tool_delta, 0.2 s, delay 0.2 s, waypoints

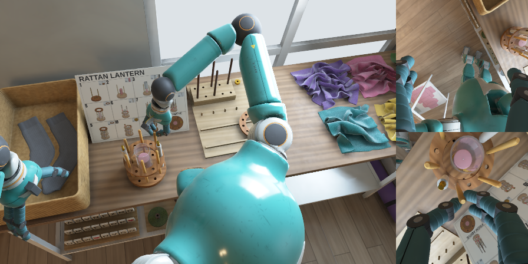R -116 934 568, -17 99 -2, -84 -13 53, 5, tips 0 -9 146, 12 10 148, -12 17 147. L -317 666 219, 0 100 1, 39 -1 92, 126, tips 0 75 145, 12 -74 147, -12 -74 147. Base. Camera 1162, 3 85 52, 100 -4 0

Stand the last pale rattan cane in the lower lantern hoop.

R497497522500498500495t500506498i500493497m500500500 L500500500500500500500 B500500500
